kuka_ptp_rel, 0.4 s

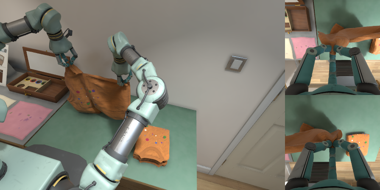R joints 123 22 -103 73 -107 108 -46, 601 -134 319, 26 0 -97, -48 -87 -13, 2, tips 0 -9 144, 8 4 143, -8 4 144. L joints 127 23 -94 74 -115 124 -52, 558 139 388, 26 0 -97, 48 -87 13, 3, tips 0 10 144, 8 -5 144, -8 -4 144. Torso joints 262. Base. Camera -70 -363 819, 76 13 -63, 25 -96 10

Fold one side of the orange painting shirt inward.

R: PTP_REL {A1 -1.21, A2 0.59, A3 0.28, A4 1.19, A5 -0.11, A6 -0.98, A7 1.23}
R: GRIP(0.0)
L: PTP_REL {A1 -0.53, A2 0.53, A3 0.25, A4 1.52, A5 0.25, A6 0.07, A7 1.05}
L: GRIP(0.0)
